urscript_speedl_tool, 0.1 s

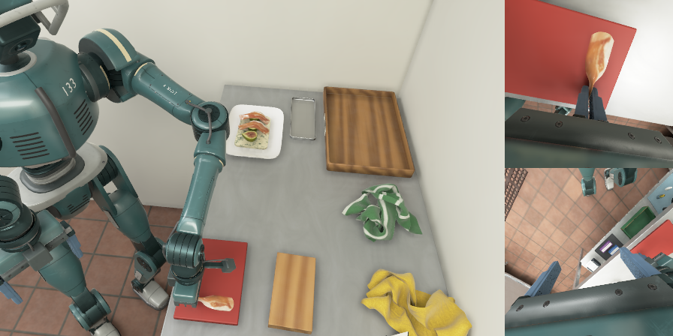R -357 659 350, 0 100 0, 65 0 76, 110. L -114 874 405, 0 100 0, -10 0 -100, 4. Base. Camera 902, 2 73 69, 100 -3 0

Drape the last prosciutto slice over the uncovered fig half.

speedl(in_tool([0.000, 0.000, 0.000, 0.00, 0.00, 0.00]), a=5) # right
rq_move(0) # right
speedl(in_tool([0.024, 0.003, -0.146, 0.00, 0.00, 0.00]), a=5) # left
rq_move(239) # left
set_base([0.000, 0.000, 0.00])
